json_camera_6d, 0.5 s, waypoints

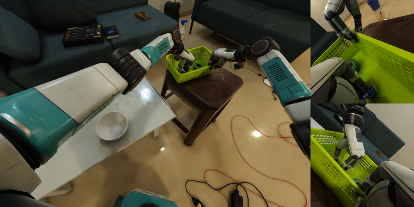R 299 -196 615, -14 38 91, -57 -79 24, 0, tips 15 42 122, 20 56 121, 4 52 123, -12 49 120, -28 51 106. L 174 -195 676, 0 55 84, -97 19 -12, 11, tips 15 -32 123, 21 -59 122, 4 -58 123, -13 -55 120, -28 -60 107. Camera 594, 0 -55 -84
{"right": {"position": [0.299, -0.196, 0.615], "rotation": [-0.811, 0.488, -0.323, -0.569, -0.786, 0.243], "gripper": 0.000, "thumb": [0.015, 0.042, 0.122], "index": [0.020, 0.056, 0.121], "middle": [0.004, 0.052, 0.123], "ring": [-0.012, 0.049, 0.120], "little": [-0.028, 0.051, 0.106]}, "left": {"position": [0.174, -0.195, 0.676], "rotation": [0.225, 0.816, -0.532, -0.974, 0.190, -0.121], "gripper": 0.011, "thumb": [0.015, -0.032, 0.123], "index": [0.021, -0.059, 0.122], "middle": [0.004, -0.058, 0.123], "ring": [-0.013, -0.055, 0.120], "little": [-0.028, -0.060, 0.107]}}

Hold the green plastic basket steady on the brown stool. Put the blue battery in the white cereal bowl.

{"right": {"position": [0.299, -0.196, 0.615], "rotation": [-0.811, 0.487, -0.324, -0.569, -0.786, 0.243], "gripper": 0.000, "thumb": [0.017, 0.055, 0.116], "index": [0.020, 0.051, 0.120], "middle": [0.005, 0.046, 0.120], "ring": [-0.012, 0.050, 0.120], "little": [-0.028, 0.051, 0.107]}, "left": {"position": [0.174, -0.192, 0.680], "rotation": [0.225, 0.815, -0.533, -0.974, 0.191, -0.119], "gripper": 0.000, "thumb": [0.017, -0.053, 0.115], "index": [0.021, -0.052, 0.121], "middle": [0.004, -0.053, 0.120], "ring": [-0.013, -0.054, 0.119], "little": [-0.028, -0.058, 0.107]}}
